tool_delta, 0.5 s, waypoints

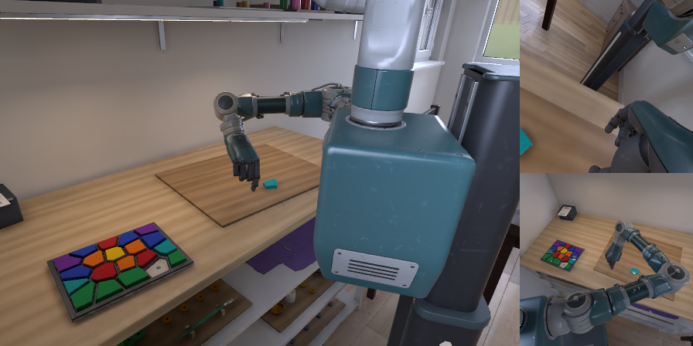R -25 431 862, -1 100 1, 53 1 -85, 33, tips 15 14 124, 15 80 125, 6 44 75, -10 40 66, -21 39 59. Base. Camera 503, 1 42 91, 100 -2 0

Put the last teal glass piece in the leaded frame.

R612455516497502509501t500500500i500500500m500500500r500500500l500500499 B500500500
